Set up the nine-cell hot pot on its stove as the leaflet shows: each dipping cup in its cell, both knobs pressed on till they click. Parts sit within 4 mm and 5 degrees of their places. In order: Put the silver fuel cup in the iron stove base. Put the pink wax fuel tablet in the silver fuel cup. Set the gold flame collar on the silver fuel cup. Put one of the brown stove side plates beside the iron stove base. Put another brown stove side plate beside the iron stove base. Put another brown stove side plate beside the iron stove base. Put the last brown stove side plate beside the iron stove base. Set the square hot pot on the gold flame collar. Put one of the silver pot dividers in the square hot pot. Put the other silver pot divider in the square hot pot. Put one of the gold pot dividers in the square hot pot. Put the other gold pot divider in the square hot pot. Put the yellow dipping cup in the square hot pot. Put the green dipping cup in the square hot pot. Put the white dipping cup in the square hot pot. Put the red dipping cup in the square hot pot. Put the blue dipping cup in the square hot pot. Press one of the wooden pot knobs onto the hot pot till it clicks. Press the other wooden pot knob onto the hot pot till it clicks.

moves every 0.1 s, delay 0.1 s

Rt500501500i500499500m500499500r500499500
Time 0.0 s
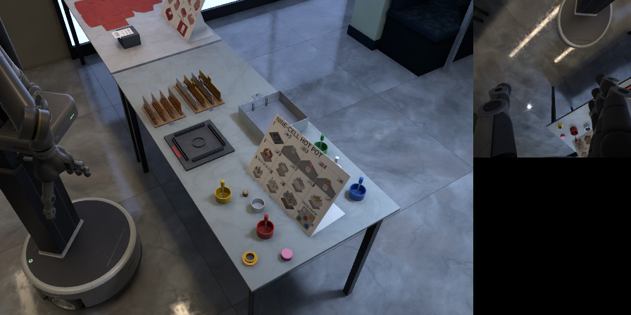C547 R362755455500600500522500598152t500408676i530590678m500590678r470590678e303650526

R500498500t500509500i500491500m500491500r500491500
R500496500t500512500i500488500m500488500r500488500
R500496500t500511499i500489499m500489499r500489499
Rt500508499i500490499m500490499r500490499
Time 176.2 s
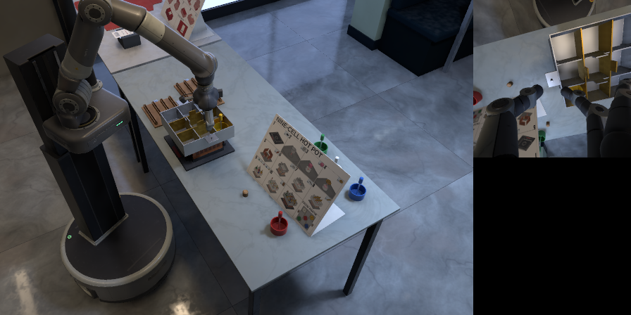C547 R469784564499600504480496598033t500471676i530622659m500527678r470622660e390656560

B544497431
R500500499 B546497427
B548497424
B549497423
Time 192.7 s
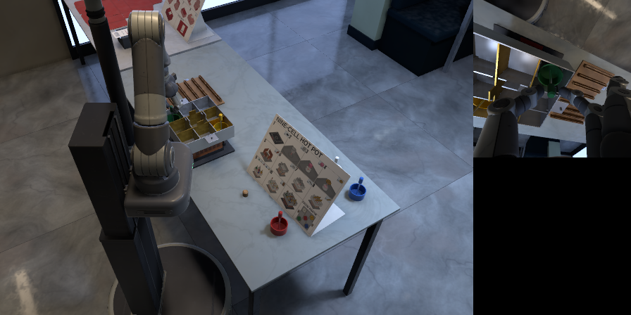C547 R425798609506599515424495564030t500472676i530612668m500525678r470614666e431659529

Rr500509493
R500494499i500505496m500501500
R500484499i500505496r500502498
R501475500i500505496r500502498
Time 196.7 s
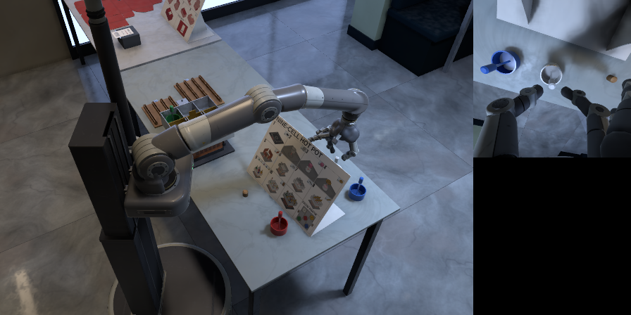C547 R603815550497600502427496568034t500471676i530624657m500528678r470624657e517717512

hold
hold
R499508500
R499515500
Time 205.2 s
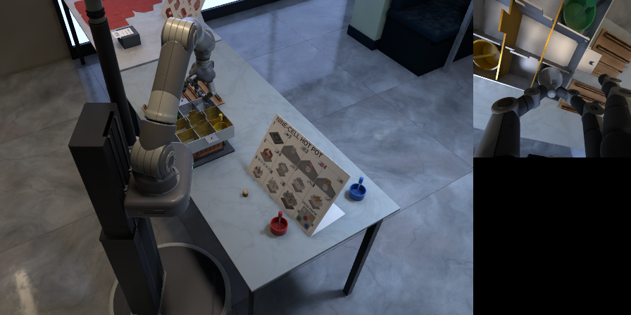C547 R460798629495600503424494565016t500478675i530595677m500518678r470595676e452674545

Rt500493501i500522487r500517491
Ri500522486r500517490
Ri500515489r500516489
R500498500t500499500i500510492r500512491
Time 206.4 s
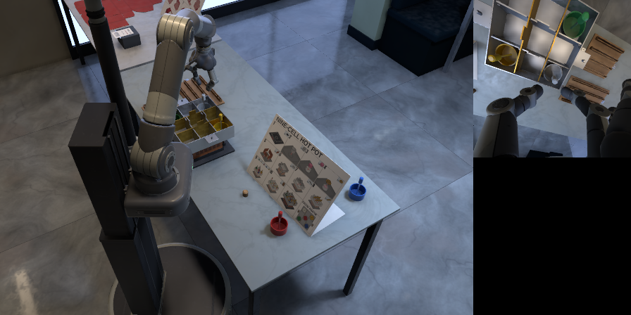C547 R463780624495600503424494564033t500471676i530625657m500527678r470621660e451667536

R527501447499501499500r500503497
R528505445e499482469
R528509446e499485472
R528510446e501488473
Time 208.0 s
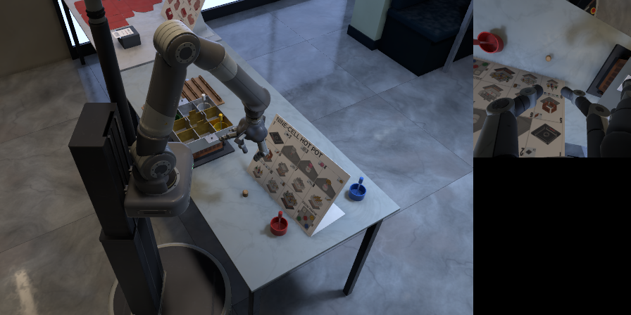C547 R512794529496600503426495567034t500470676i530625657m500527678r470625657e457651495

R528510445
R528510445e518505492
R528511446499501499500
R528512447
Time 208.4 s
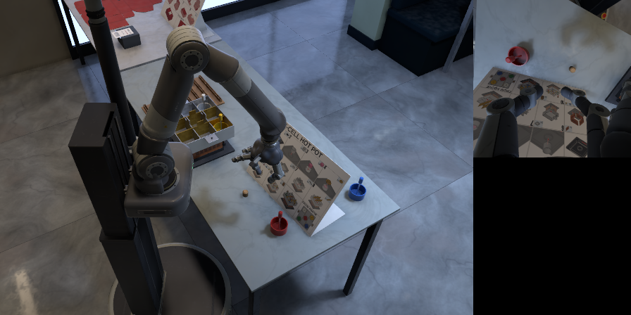C547 R524799505496600504426495567034t500470676i530625657m500527678r470625657e464652490

R527513448
R525514453
R517518467499501499500
R510522482
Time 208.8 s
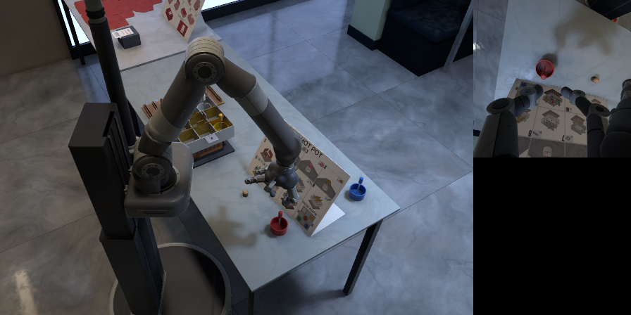C547 R535805484497600503426495567034t500470676i530625657m500527678r470625657e475657484

R504523493
R501520498
R500512500
hold
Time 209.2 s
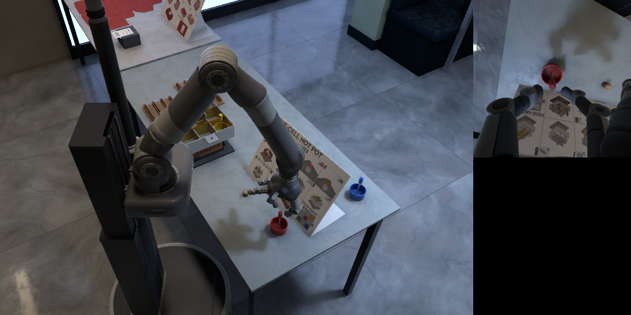C547 R537814480497600503427496568034t500470676i530625657m500527678r470625657e484662482

hold
hold
R499508501
R499516502
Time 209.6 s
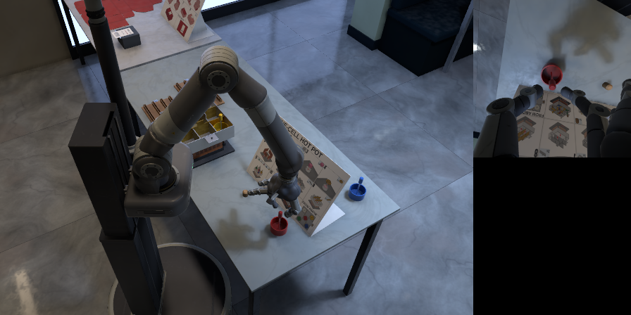C547 R537815481497600503427496568034t500470676i530625657m500527678r470625657e484662482

R500518502
R500516501
R499510500
hold
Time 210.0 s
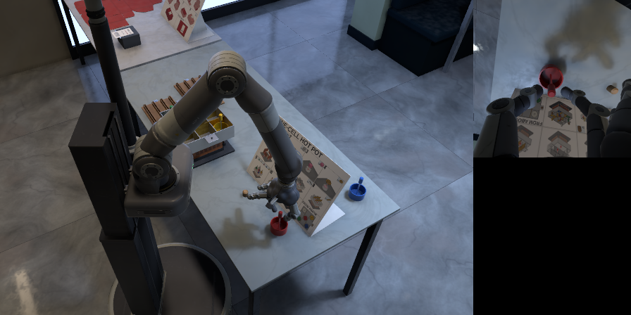C547 R536822481497600502427496568034t500470676i530625657m500527678r470625657e490666482

hold
hold
Rt500505500m500495500
hold
Rt500505500m500495500
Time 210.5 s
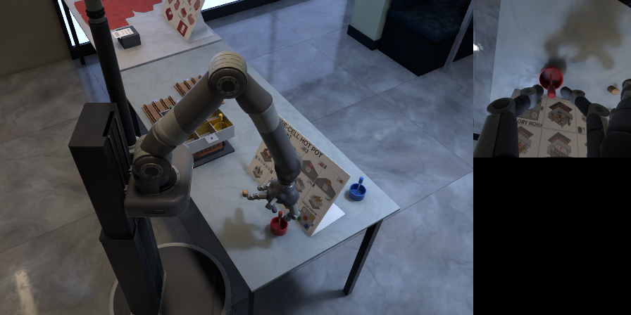C547 R536823481497600503427496568030t500472676i530625657m500525678r470625657e490667482

Rt500505500m500495500
Rt500505500m500495500
Rt500505500m500495500
Rt500505500m500495500
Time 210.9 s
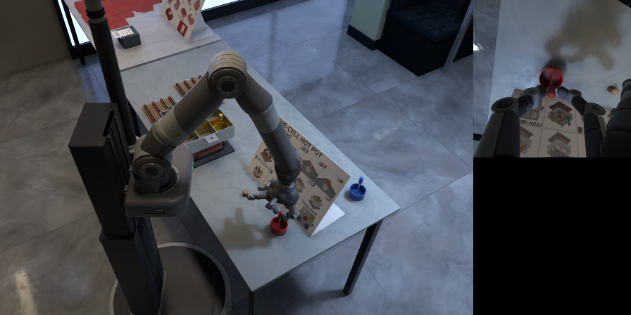C547 R536822481497600503427496568018t500478676i530625657m500519678r470625657e490667482

Rt500505500m500495500
Rt500501500m500499500
Rt500503499i500498502m500494498r500498502
Rt500507497i500493506m500489495r500493506
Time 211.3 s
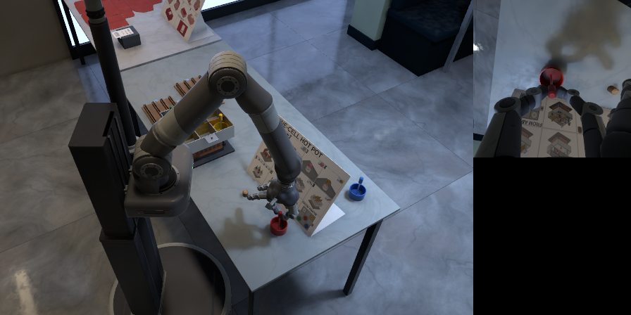C547 R536822481497600503427496568013t500480676i530625657m500517679r470625657e490667482

Rt500509496i500493506m500485494r500493506
Rt500509496i500492506r500492506
Rt500510496i500492506m500485494r500492506
Ri500492506r500492506
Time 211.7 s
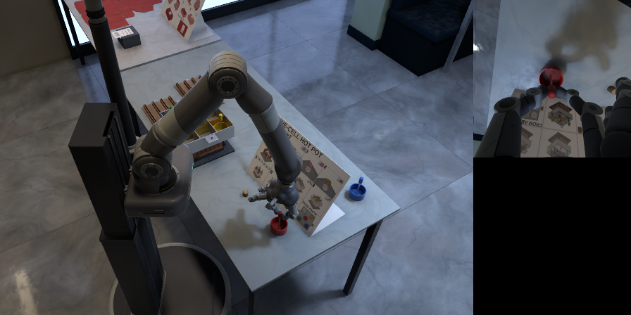C547 R536823481497600503427496568011t500482675i530616664m500515678r470616664e490667482

Ri500492505r500492505
Ri500492505r500492505
R500494500i500492505r500492505
R500484500t500509497i500492505r500492505
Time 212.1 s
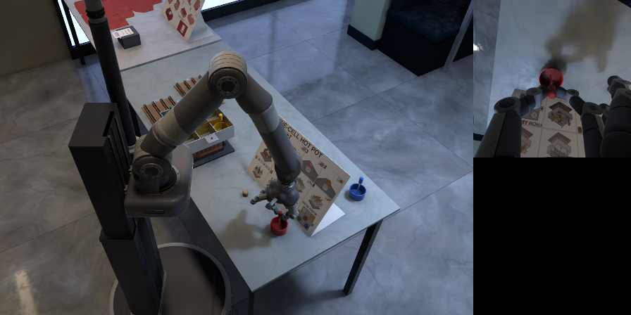C547 R536822481497600503427496568011t500482675i530607670m500515678r470607670e490667482

R496477505500499500500i500492504r500492504e481487507
R489475515
R481474528500498500500i500496502
R473473539500496500500i500496501r500497501
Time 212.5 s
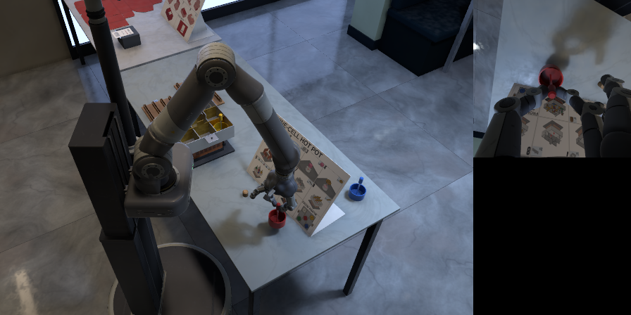C547 R533812486498600503426496567011t500482676i530598675m500515678r470598675e482661484

R467474546500495501500
R466475549500496501500
R466476549500496501500
R466476549500495501500
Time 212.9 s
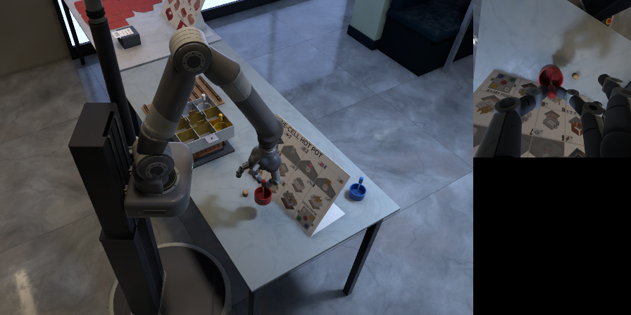C547 R519801506498600502422497562011t500482676i530594676m500515678r470595676e466653490

R465476549501495501500
R466476550501495501500
R466476550501495501500
R466477549501496501500
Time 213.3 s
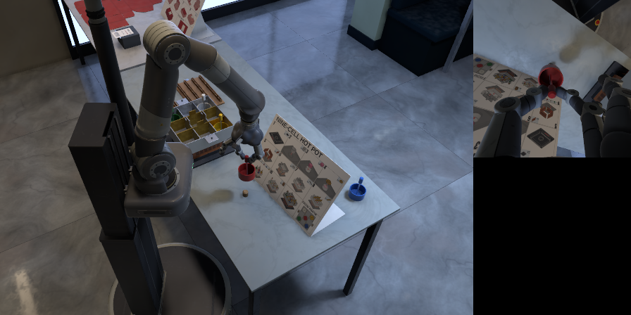C547 R504790528497600502417497556011t500482676i530594676m500515678r470595676e451649491

R465477550500496501500
R465476550500495501500
R466476550501495501500
R466476549501495501500
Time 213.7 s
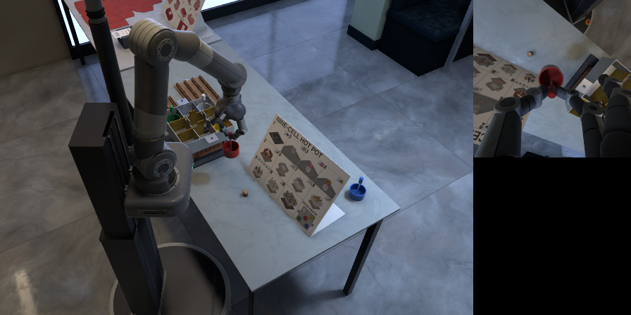C547 R489780549497600501414497550011t500482676i530594676m500515678r470595676e442647491

R466476549501496501500
R466476550501496501500
R466477550500495501500
R465478550500495501500
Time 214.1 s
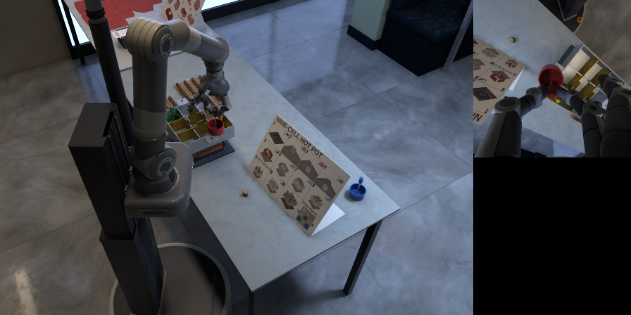C547 R474769571497600502410496544011t500482676i530594676m500515678r470595676e440647494

R465480550501495501500
R465484550501495501500
R468494545501496501500e506508529
R475508537501497501500
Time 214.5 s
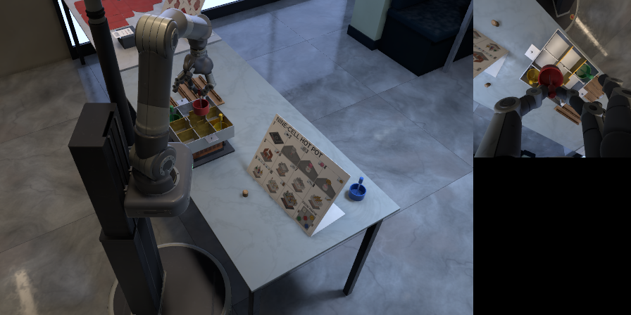C547 R458762593496600501407496538011t500482676i530594676m500515678r470595676e443649503

R484523524501498500500
R494538510501499500500
R499542502
R501535499
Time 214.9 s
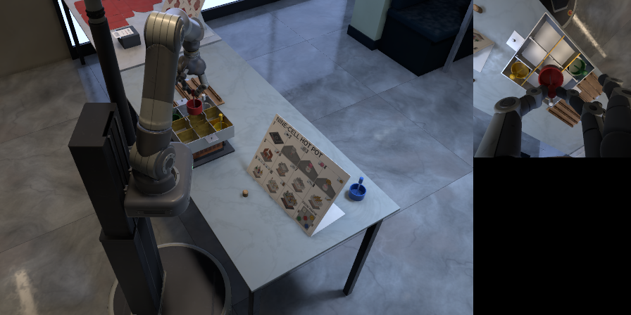C547 R452774602495600501407495535011t500482676i530594676m500515678r470595676e446654515

R501522498
hold
hold
hold
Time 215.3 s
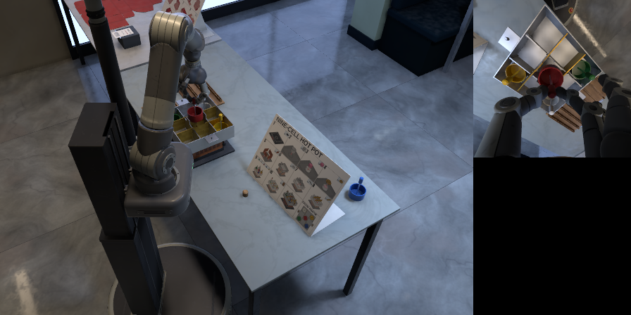C547 R452782602495600502407495535011t500482676i530594676m500515678r470595676e449656520

hold
R501501499
R502503498
R502508499
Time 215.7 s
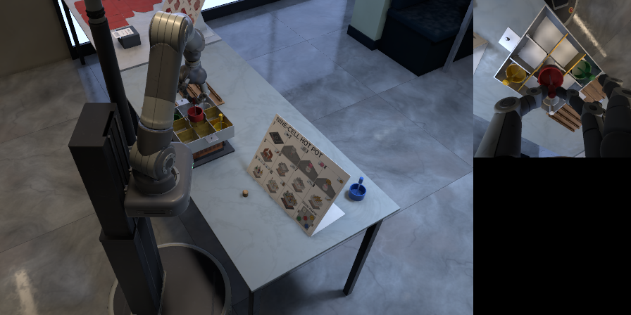C547 R453782602495600502407495535011t500482676i530594676m500515678r470595676e449656519

R501514500
R500518500
R500520499
R500520499
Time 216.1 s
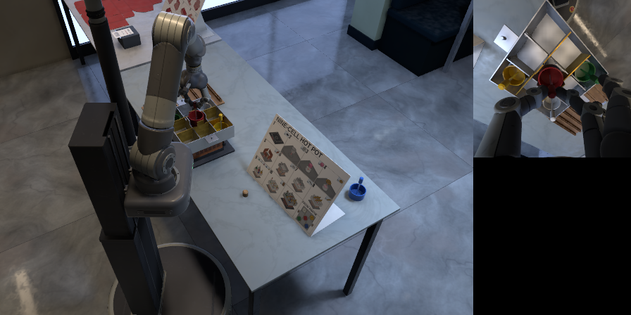C547 R453789602495600502407495535011t500482676i530594676m500515678r470595676e450658522

R500520499
R500517500
R500514500
R500507500
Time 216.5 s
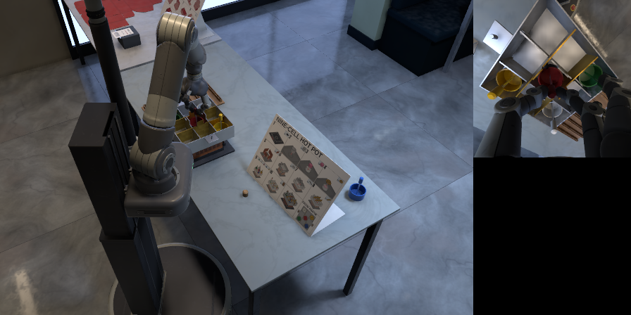C547 R453797601495600502407495535011t500482676i530594676m500515678r470595676e452661527

hold
hold
Rt500507497m500489496
Rt500502499m500496499
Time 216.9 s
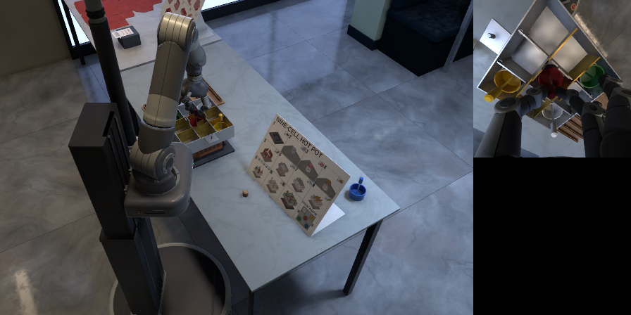C547 R453798601495600502407495535011t500482676i530594676m500515678r470595676e453662528

Rt500499500m500501500
Rt500498500m500502500
Rt500497500m500503500
Rt500496500m500504500
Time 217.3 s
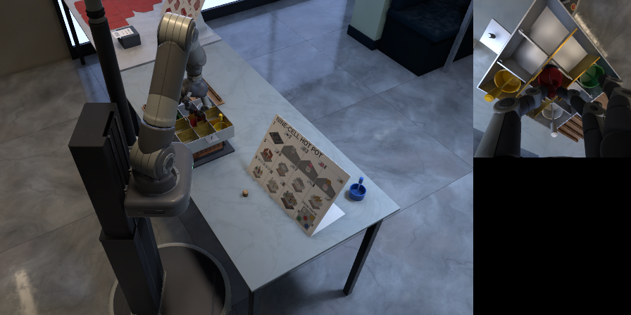C547 R453798601495600502407495535015t500480676i530594676m500518678r470595676e453661528

Rt500491500i500513493m500509500r500514493
Ri500522488r500520489
Rr500520488
Ri500513492r500515489
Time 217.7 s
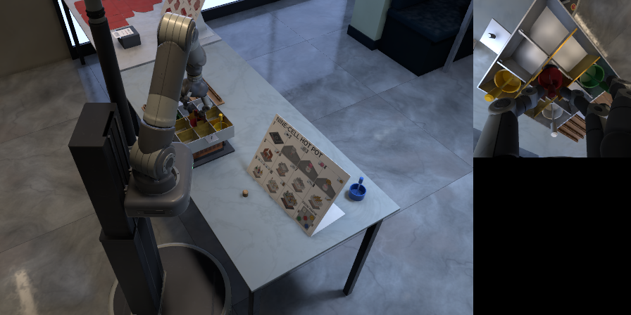C547 R453798601495600502407495535030t500472676i530610668m500526678r470610668e453661528

R500498499i500511492m500501500r500510492
R500489499r500507494
R500479500i500505495
R502472500i500502498
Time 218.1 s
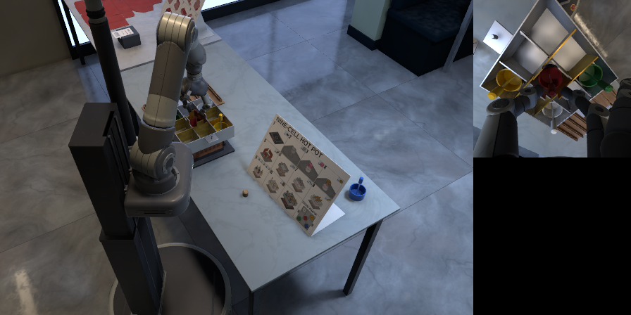C547 R453795601495600502407495535033t500471676i530623658m500527678r470623659e452661526

R507472501499501500500i500502498
R523481504500504500500i500503497r500501499e499497495
R541492507500508499500i500504496
R555499510501510499500i500504496
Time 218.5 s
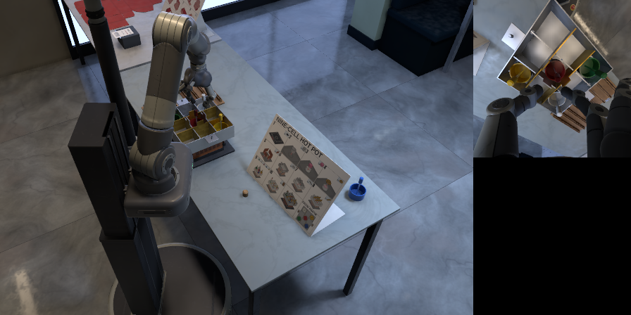C547 R460785603496600502408495539033t500471676i530621660m500527678r470624657e451658522

R562502510501511500500
R564504510501512499500
R563505510501512499500
R563506511502512499500
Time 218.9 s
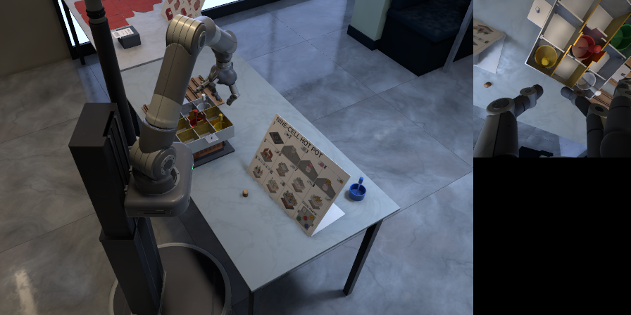C547 R487786607497600504416496554033t500470676i530621660m500527678r470625657e460662525

R564506511502512498500
R564506509501511498500
R563505508501511498500
R564506504502512498500
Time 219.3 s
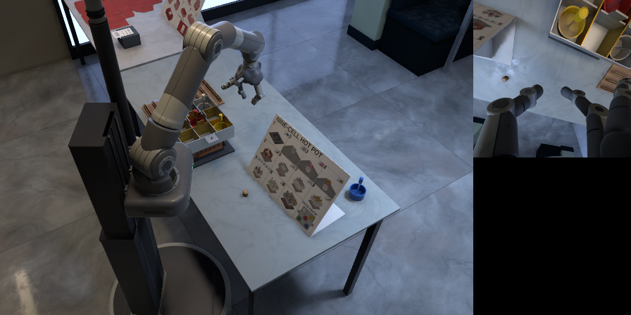C547 R515789611499600505427496568033t500470676i530621660m500527678r470625657e472671531

R564506499502513498500e522523509
R563506493502514498500
R562506489502514498500
R561507482501514497500
